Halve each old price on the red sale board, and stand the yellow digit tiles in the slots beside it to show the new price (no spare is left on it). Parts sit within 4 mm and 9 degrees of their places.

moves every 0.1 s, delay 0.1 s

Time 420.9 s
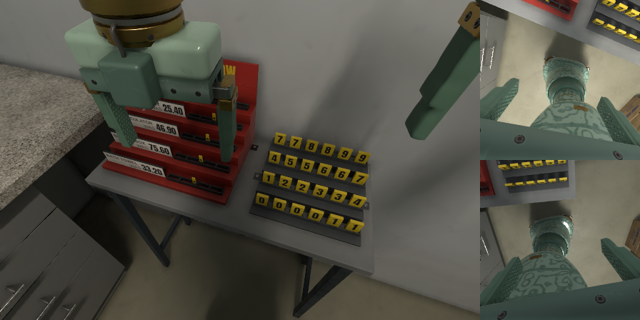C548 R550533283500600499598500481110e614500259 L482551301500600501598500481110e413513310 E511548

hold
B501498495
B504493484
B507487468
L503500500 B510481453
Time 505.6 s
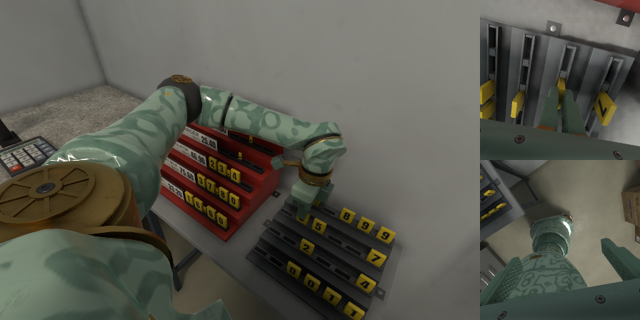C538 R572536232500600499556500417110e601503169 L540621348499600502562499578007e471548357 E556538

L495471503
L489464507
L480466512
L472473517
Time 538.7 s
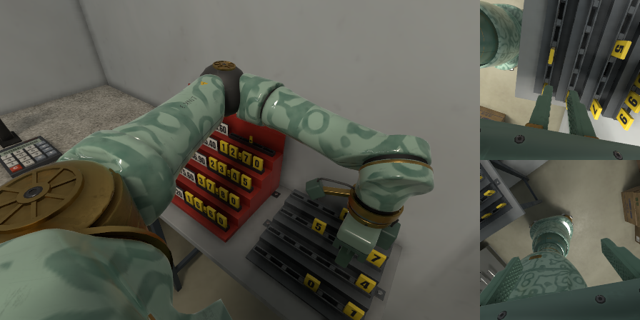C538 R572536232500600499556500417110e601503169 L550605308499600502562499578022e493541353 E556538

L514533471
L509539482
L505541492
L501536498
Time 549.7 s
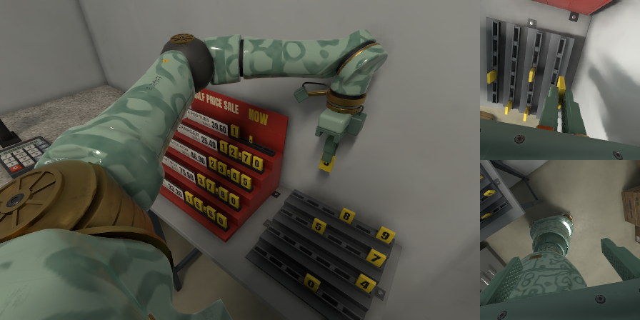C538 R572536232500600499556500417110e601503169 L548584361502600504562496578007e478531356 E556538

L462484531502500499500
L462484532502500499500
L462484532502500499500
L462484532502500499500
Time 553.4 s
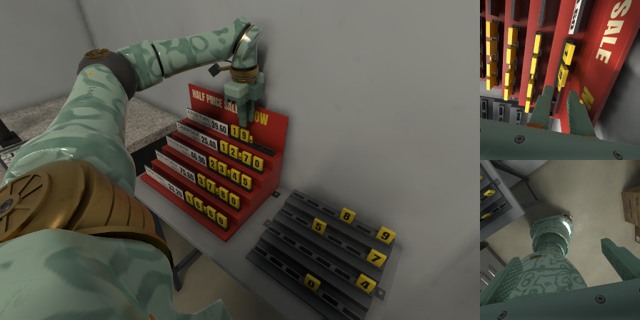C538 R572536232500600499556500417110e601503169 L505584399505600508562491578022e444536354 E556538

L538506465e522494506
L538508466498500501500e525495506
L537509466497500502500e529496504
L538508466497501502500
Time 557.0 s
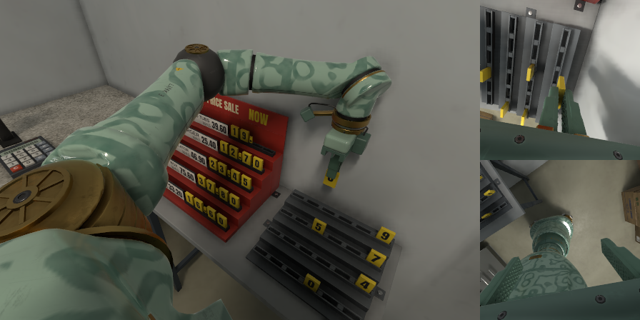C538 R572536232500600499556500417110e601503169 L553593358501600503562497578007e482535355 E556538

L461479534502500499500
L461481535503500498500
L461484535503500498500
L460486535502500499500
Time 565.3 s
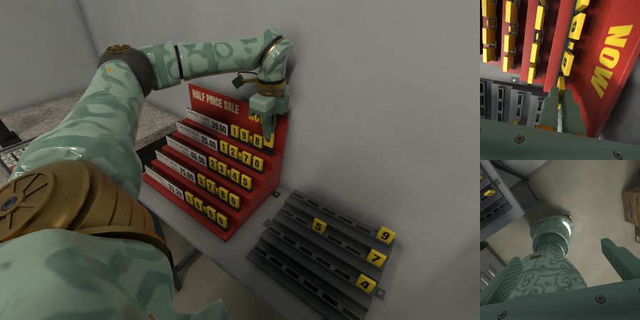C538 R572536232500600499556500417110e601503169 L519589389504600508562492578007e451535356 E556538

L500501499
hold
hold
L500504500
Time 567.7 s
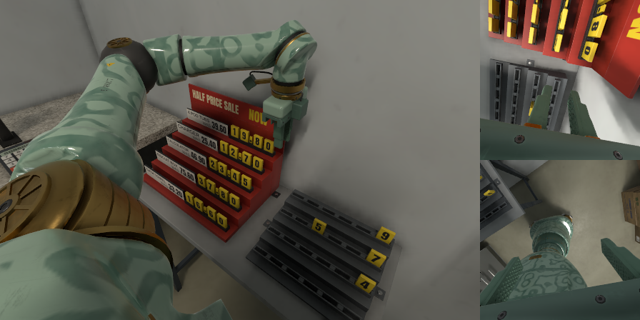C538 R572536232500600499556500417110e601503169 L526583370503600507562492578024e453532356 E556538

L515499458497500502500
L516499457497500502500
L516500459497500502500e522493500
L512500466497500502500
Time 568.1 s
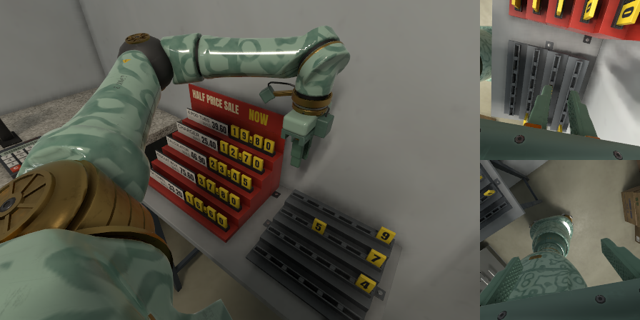C538 R572536232500600499556500417110e601503169 L534583352501600505562496578024e460531356 E556538

L508499475497500502500
L504500487
hold
L500500499499500500500
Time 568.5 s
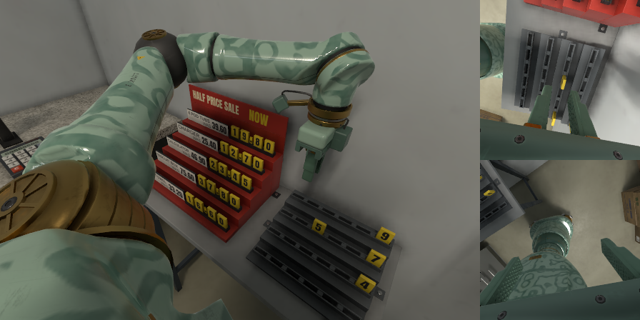C538 R573537232500600499556500417110e601504169 L537583343499600502562499578024e467530356 E556538

hold
hold
hold
hold
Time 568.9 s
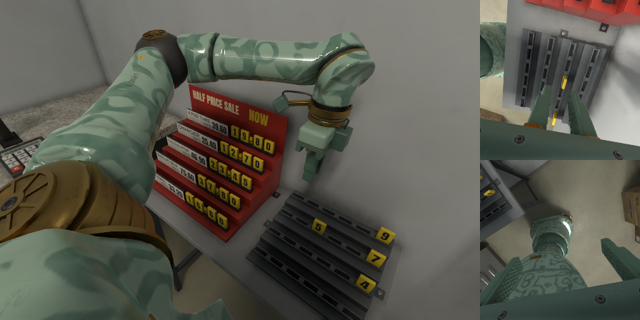C538 R573537232500600499556500417110e601504169 L537583343499600501562500578024e467530356 E556538

hold
hold
hold
hold
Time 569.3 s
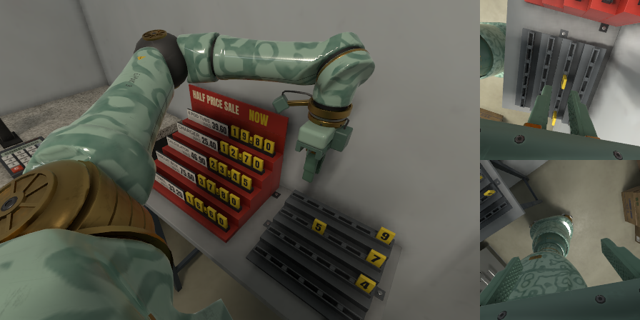C538 R573537232500600499556500417110e601504169 L537583343499600501562500578024e467530356 E556538

hold
hold
hold
hold
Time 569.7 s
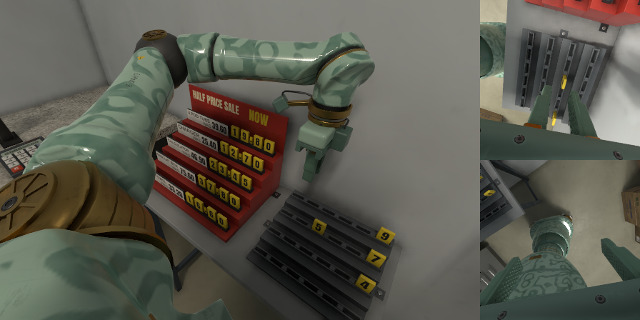C538 R573537232500600499556500417110e601504169 L537583343499600501562500578024e467530356 E556538

hold
hold
hold
hold
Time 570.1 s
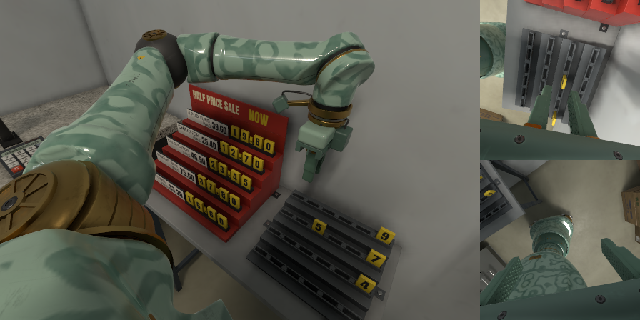C538 R573537232500600499556500417110e601504169 L537583343499600501562500578024e467530356 E556538

hold
hold
hold
hold
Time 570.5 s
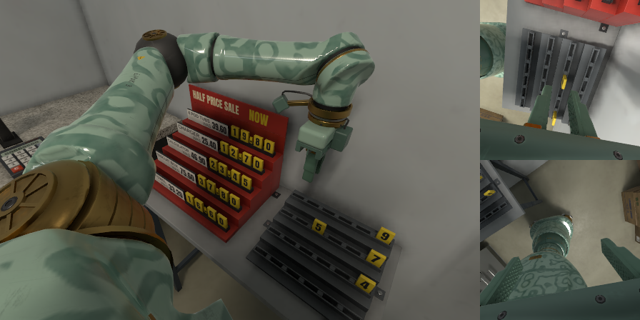C538 R573537232500600499556500417110e601504169 L537583343499600501562500578024e467530356 E556538

done
